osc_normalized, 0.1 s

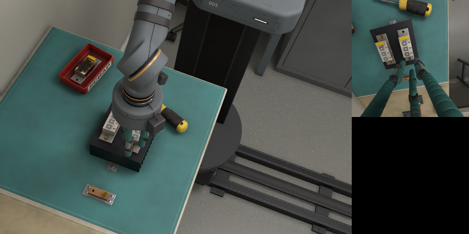R 579 -76 949, -1 0 -100, -50 87 0, 29. Base. Camera 1113 77 1915, -55 -7 -83, -33 93 14

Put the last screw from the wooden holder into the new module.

[0.000, 0.002, 0.002, 0.000, 0.000, 0.000, 0.54, 0.000, 0.000, 0.000]
